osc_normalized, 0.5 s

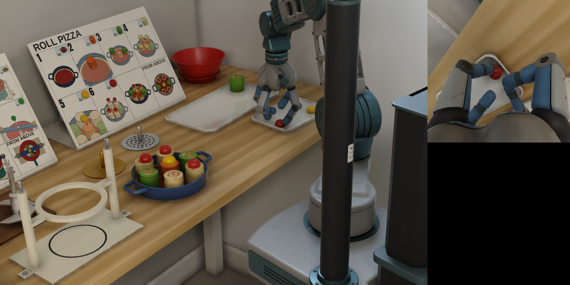R 493 -246 29, 0 0 -100, 98 19 0, 38, tips 0 -29 157, 21 0 125, 0 29 158, -21 0 125. Camera -734 980 812, 70 -57 -44, -65 -76 -5

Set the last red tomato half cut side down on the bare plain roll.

[-0.048, -0.009, -0.028, 0.000, 0.000, 0.000, 0.52, 0.000, 0.000, 0.000, 0.000, 0.000, 0.000, 0.000, 0.000, 0.000, 0.000, 0.000, 0.000]
